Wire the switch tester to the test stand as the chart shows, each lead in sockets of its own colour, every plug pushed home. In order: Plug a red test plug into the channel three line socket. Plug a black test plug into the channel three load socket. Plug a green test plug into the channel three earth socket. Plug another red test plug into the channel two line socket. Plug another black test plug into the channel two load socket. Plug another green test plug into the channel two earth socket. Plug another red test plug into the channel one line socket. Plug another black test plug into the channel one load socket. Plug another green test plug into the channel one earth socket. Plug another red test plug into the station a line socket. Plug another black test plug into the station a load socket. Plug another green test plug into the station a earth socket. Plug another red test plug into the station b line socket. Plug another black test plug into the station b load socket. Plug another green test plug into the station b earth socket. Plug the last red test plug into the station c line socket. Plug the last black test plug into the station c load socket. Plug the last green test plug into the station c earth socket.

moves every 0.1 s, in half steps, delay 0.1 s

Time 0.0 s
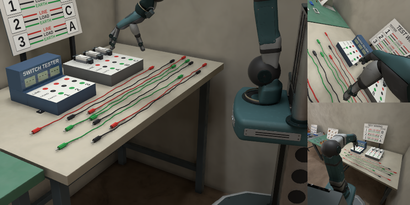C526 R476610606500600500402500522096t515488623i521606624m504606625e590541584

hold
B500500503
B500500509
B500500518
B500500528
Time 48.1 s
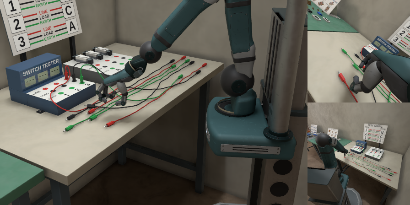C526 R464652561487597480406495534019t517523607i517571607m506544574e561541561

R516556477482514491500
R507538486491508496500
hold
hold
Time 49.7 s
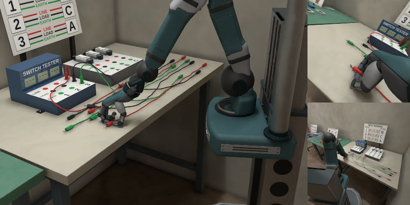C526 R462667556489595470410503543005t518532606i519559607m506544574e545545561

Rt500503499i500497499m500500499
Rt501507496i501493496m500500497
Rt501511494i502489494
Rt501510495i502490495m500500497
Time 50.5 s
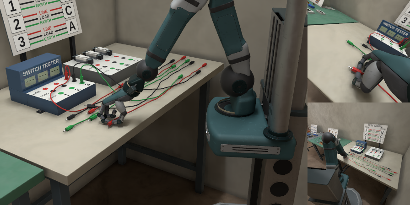C526 R461663557489595472409502542000t517535606i523556607m506544569e551543561

R461424538524482509500t502506497i498494497m500500497
R456440543527480511500m500500497
R454454546529480511500t502506497i500493496m500500497
R454464546531478510500t502508496i502492495
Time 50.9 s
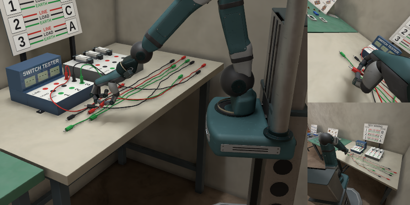C526 R453648566485598487405489528001t518535606i519557608m506544565e555542562

R456470547531480512500t502510495i502490494m500501498
R456474547531482510500t502512494i502489493
R458478545533482510500t502513493i502487491
R457484543533482510500t502515492i503486491
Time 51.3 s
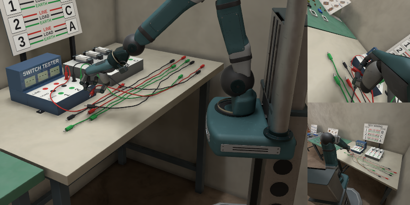C526 R443641576478597507403478509001t518535606i519556608m506545563e551543563

R457486543532482508500t502516491i503485490
R458486545532484508500t502517491i503483489
R458488545534484508500
R459492543534484508500
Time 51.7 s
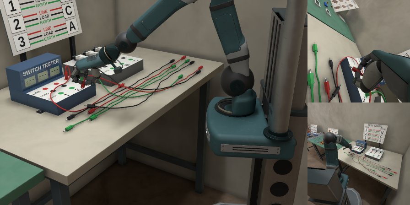C526 R433638586470591528405472490001t518535606i519556608m506545563e545545565

R459494543534486508500
R459494543534486506500
R459496543536486505500
R459498543536488505500
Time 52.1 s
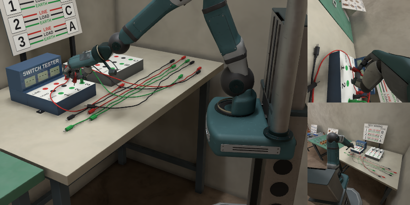C526 R423636596462580546408473472001t518535606i519556608m506545563e538548568

R459500543536488505500
R461502542536488505500
R461502542536490505500
R459504543536490505500
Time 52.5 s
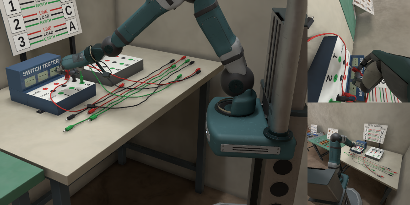C526 R414636606455564562412480457001t518535606i519556608m506545563e530552571

R459508543535490503500t502516491i503485489
R459512543537492503500t502517491i503483488
R461516540537492503500
R467524537533494502500i503483488
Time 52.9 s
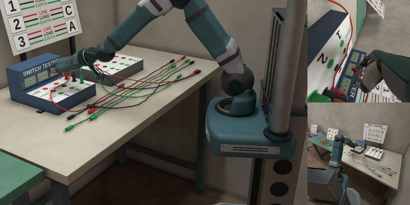C526 R405637616449544574416492447001t518535606i519556608m506545563e520559575

R471528530527496501500
R483518518515498501500t502515492i503484489
R495506505t502514493i503486490
Rt502509496i502489493m500501499
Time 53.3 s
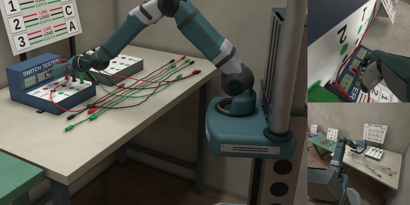C526 R400641622447532579417500444001t518535606i519556608m506545563e515564578

Rt501507497i502491494
hold
hold
hold
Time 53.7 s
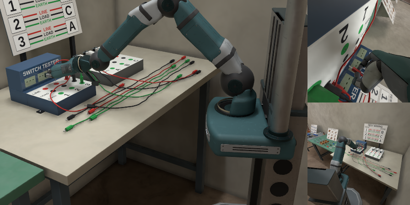C526 R400641622447532579417500444001t518534607i519556608m506546562e515564578

R502504498
R501510496
R499512496
R500510498502500500500
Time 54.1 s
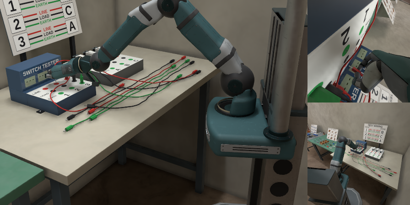C526 R400642621447532578417500444002t518534607i519556608m506546562e515564578

R500508498
R500508498500500500500
R500506498
R501508496t501509496m500499501
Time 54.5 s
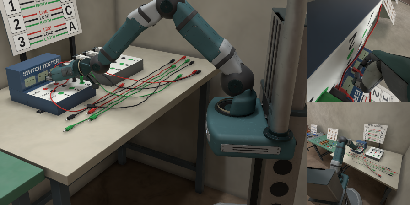C526 R400644621446531578418500443002t518534606i519556608m506546562e514565578

R501510496t501508497
R499508496500500500500t501510496i502490493
Rt502512495i502488492
R500504500500500500500t503513493i503487490
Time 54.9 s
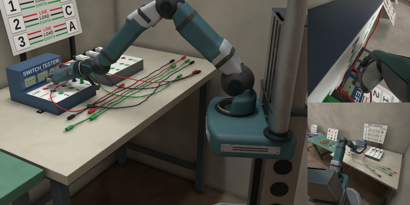C526 R400645620446531578418500443001t517534607i519556608m506545563e514565578

R500504500t503515492i503485489
Rt503517490i501483487
Rt504518490
hold
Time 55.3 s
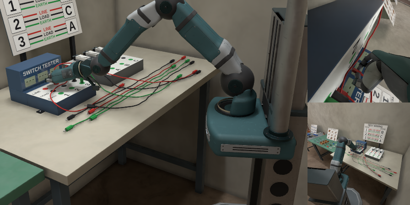C526 R400645620446531578418500443001t516534607i519556608m506545563e514565578

hold
R500510500t505519489i504483487
R500518500i504482486
R500524500498500498500t505520488
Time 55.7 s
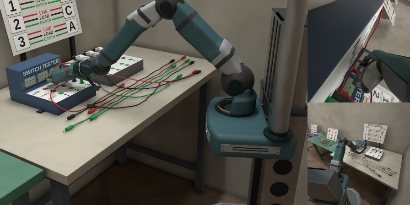C526 R400646620446531578418500443001t516534607i519556608m506545563e513566578

R500524500495500497500
R500528500
R500530500
R500524500500500498500t505520487i504482488
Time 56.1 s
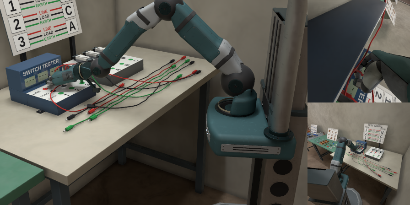C526 R400648620446532578418499443001t515535607i519556608m506545563e512567578

hold
hold
hold
R500510500t505516491i503486491
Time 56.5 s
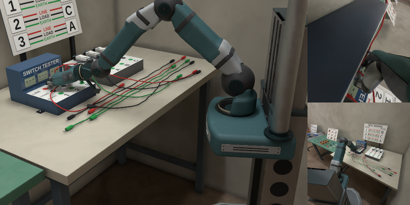C526 R400648620446532578418499443001t514534606i519556608m506545563e512567578

R500502500t502506498i501495498
R500500500t500499500i500501500
R500498500t500496500i500503500
R502498498t500495500i499505500
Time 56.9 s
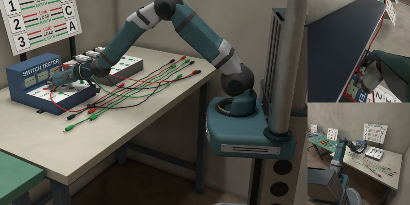C526 R400648619446533578418500443003t514533607i519557608m506545563e513566578

R505496493t500487500i498514499m500499505
R513490481500498500500t502490500m500499506
R523482471498498500500t503495500m500500507
R536468464488500500500i500503500m500500506
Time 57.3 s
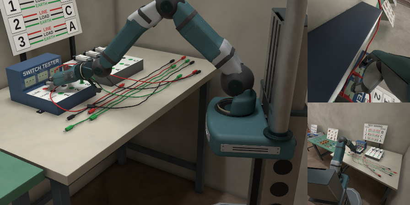C526 R403646615445533577419500442020t515522607i517570607m506544568e515563576

R548462462475504499500m500500505
R549468468467508498500m500500504
R544480475465510499500m500500502
R541488482465512499500
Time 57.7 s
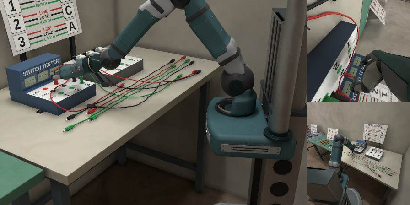C526 R413640608449550570416488447019t517523607i517571607m506544574e526554572

R542490484465512499500
R542492484467512498500
R540494484467514498500
R538496486467514498500
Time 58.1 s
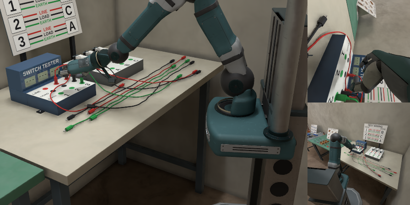C526 R423639604455567559411476460019t517523607i517571607m506544574e535549570

R537498489467516498500
R537500489467516498500
R537502489467516498500
R537502489467518498500
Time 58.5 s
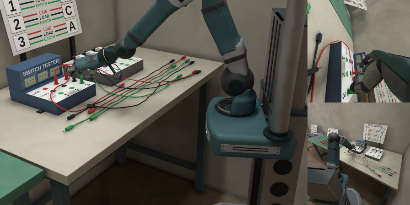C526 R431639600462580546407469479019t517523607i517571607m506544574e542546568

R537502489469518498500
R535504489469518498500
R535506491469518498500
R535506491471520498500
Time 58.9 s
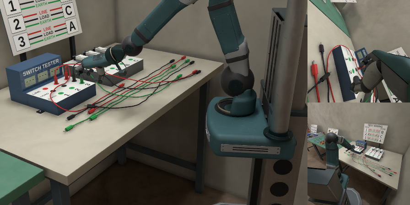C526 R439641597468590530406467500019t517523607i517571607m506544574e548544567

R537506491471520498500
R535508491471520498500
R535510491471522498500
R535510493471522498500
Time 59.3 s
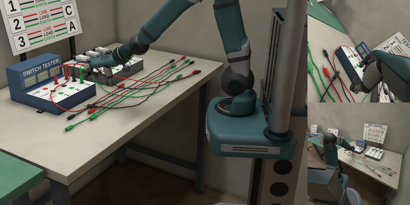C526 R447643594473595513407471522019t517523607i517571607m506544574e553543566

R535512493471522500500
R535514491471522500500
R535514491473522497500
R535514493473524497500
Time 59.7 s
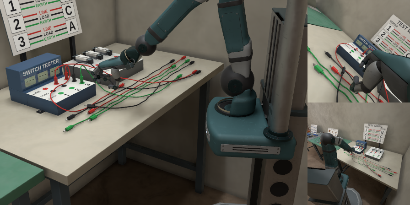C526 R455646592474597497412478543019t517523607i517571607m506544574e558542564

R535518493473524499500
R535520493473524499500
R537522493473524497500
R537526493475524497500
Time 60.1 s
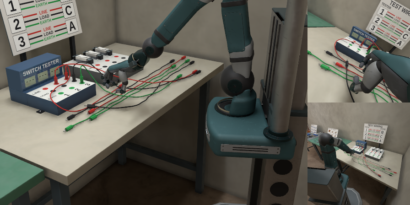C526 R463650589473595482422490562019t517523607i517571607m506544574e561542564

R535534493475524499500
R531546494477524498500
R526554495481520498500
R514536497489510498500
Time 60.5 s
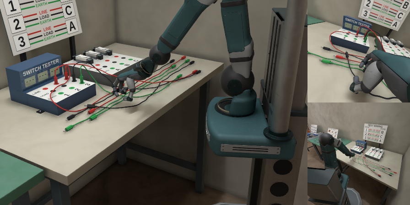C526 R470659587470591471435502576019t517523607i517571607m506544574e558542565

R504512499
R502500500500500500500
hold
R498502502t501505499i500495500
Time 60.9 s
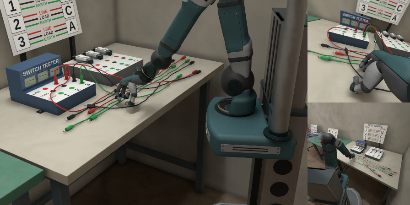C526 R471661587470591470435503576019t517523607i517571607m506544574e556542565

R491516508
R484528513500502500500
R488532511t500502500i500495500
R495528505
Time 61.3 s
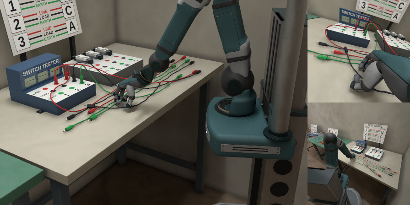C526 R468666589470591471436504577012t517528606i517566608m506544574e549544568

R500516502t500502500i500495500
Rt500503500i500496501
Ri500496501
Rt500503500i500496501
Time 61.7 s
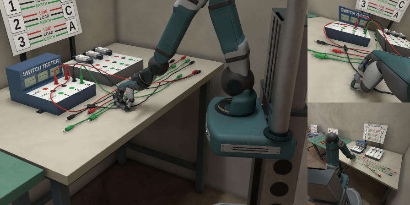C526 R468667589469591471436503577006t517531606i518560607m506544574e548544569

Rt500503500i500496501
Rt500504500i500496501
Ri500496501
Rt500503500i500496501
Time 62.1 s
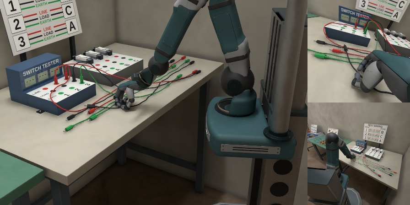C526 R468667589469591471436503577000t518534606i519555607m506544574e548545569

Rt500503501i500496501
Rt500503501i500496501
Rt500498500i501496500
Ri501496499
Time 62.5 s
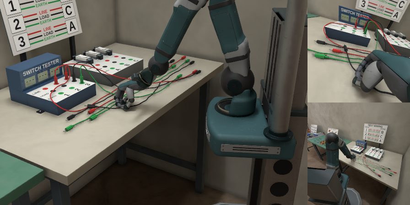C526 R468667589469591471436503577000t518537606i519551608m506544574e548544569

Rt500499500i499500500
R502506498t500505498i500497498m500500499
Rt500510496i501493496m500500497
Rt501513494i502490494
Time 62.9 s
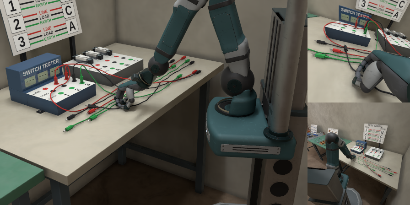C526 R468667589469591471436503577000t518536605i520550606m506544573e548545569

Rm500500497
Ri502489493m500500497
R500486498t501513494m500500497
R500462498500498500500m500500497
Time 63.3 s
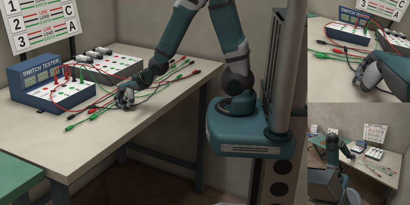C526 R468666589470591471436503577000t518537606i519550607m506544569e549544568

R499438494502496500500t501511495i502491494m500500497
R496426491502494498500t500507497i501494496m500500497
R493424483502492498500m500500497
R489426478504490497500m500500497
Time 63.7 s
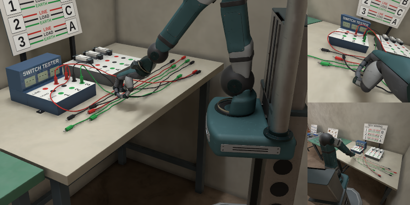C526 R467651587472591471433503574000t518537607i519550608m506544565e563541563

R486430470506484497500m500501498
R482434463506482497500m500501498
R479442453507478496500t501508496i502492495
R475450444509472496500t501510495i502491494
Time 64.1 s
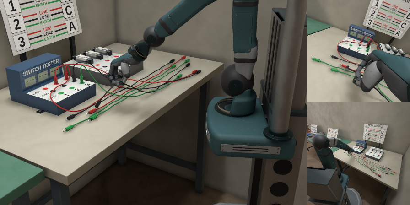C526 R464637580478593472424501565000t518537607i519550608m506545563e572541560

R471464436511468494500t501511494i502490493
R469480435511468494500t501512493i502489492
R478492451506478497500t502514492i503487491
R491498477502492500500
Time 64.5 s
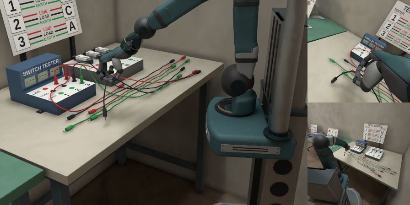C526 R459632568487596475412500547000t518538607i520550608m506545562e570541560

Rt501513493i502488492
Rt501509495i502491494
Rt500507496i501493495
hold
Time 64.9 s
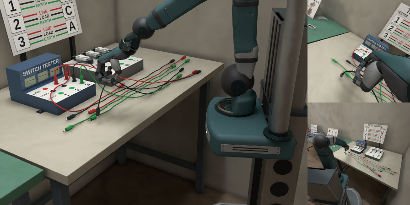C526 R459632567487596475411500546000t518538607i520550608m506545562e570541560

R500500498t500507496
Ri498494496
hold
R500500500500500500500
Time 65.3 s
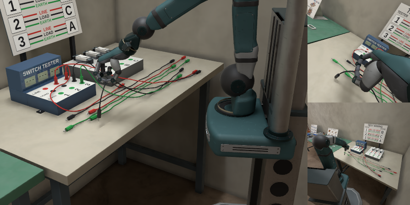C526 R459632567487596475411500546000t520537607i524549608m506545562e570541560

hold
hold
hold
hold
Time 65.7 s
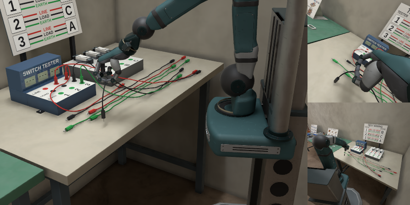C526 R459632567487596475411500546000t520537607i524549608m506545562e570541560

hold
hold
hold
hold
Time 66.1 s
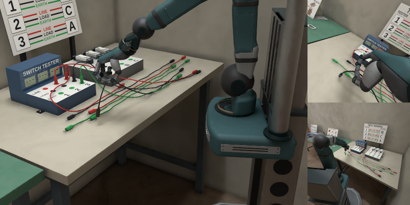C526 R459632567487596475411500546000t520537607i524549608m506545562e570541560

hold
R511520512500502500500
R521538524502506500500
R522544530
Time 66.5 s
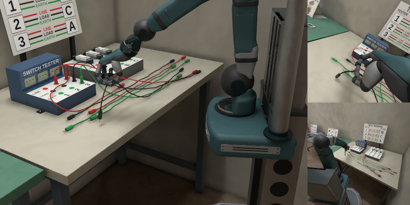C526 R461636570487596476412500548000t520537607i524549608m506545562e570541560

R522546530504502497500
R523546532506502497500
R523546534507500496500t499508496
R523544534507500496500
